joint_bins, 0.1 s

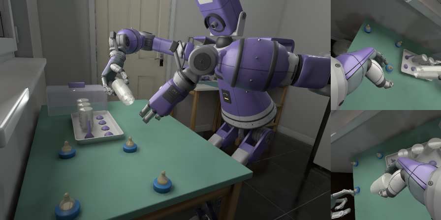R joints 136 47 -104 99 -70 50 -87, 552 -51 987, -23 82 -52, 73 -21 -65, 44, tips 15 16 124, 24 74 125, 6 75 126, -10 43 56. L joints 120 69 -87 116 95 -54 93, 500 148 960, -13 -82 -56, -77 -28 58, 55, tips 15 -13 125, 24 -83 125, 6 -82 125, -10 -40 66. Torso joints 354. Base. Camera 750 676 1142, -46 -83 -30, -88 47 7

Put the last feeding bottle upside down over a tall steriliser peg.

130 121 127 121 123 134 121 76 128 128 128 128 128 128 128 128 128 128 128 128 129 129 127 130 118 124 124 129 128 124 127 128 128 128 128 129 127 128 128 127 128 128 128 128
